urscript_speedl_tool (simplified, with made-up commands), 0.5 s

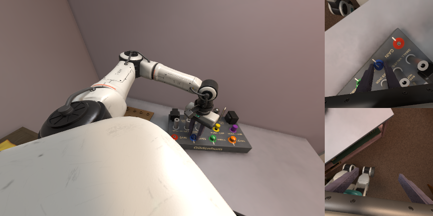R 352 247 -193, 0 100 0, 47 0 -88, 128. L 159 453 329, 0 100 0, -72 0 69, 32. Base. Head 62 40. Camera 1340, 0 64 77, 100 0 0

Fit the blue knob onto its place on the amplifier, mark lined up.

right: speedl(in_tool([0.000, 0.000, 0.000, 0.00, 0.00, 0.00]), a=5)
right: rq_move(0)
left: speedl(in_tool([0.000, 0.000, 0.007, 0.00, 0.00, 0.00]), a=5)
left: rq_move(255)
set_base([0.000, 0.000, 0.000])
set_head([0.00, 0.00])
